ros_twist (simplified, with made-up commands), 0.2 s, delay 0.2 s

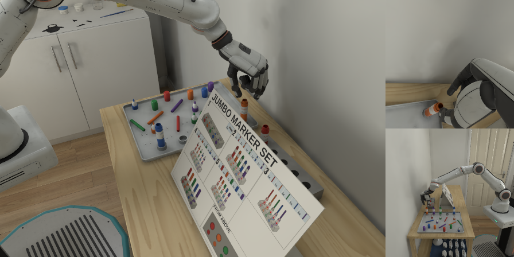R 776 -303 134, -1 -1 -100, 60 -80 1, 20, tips 21 38 176, 21 96 178, 9 62 105, -14 57 94, -30 55 85. Base. Camera 130 -900 715, 44 63 -64, 79 -61 -6

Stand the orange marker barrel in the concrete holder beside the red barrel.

twist: {linear: {x: 0.000, y: 0.001, z: -0.002}, angular: {x: 0.00, y: 0.00, z: 0.01}}
gripper: {position: 0.020}
thumb: {thumb_x: 0.000, thumb_y: 0.000, thumb_z: 0.000}
index: {index_x: 0.000, index_y: 0.000, index_z: 0.000}
middle: {middle_x: 0.000, middle_y: 0.000, middle_z: 0.000}
ring: {ring_x: 0.000, ring_y: 0.000, ring_z: 0.000}
little: {little_x: 0.000, little_y: 0.000, little_z: 0.000}
cmd_vel: {linear: {x: 0.000, y: 0.000}, angular: {z: 0.00}}
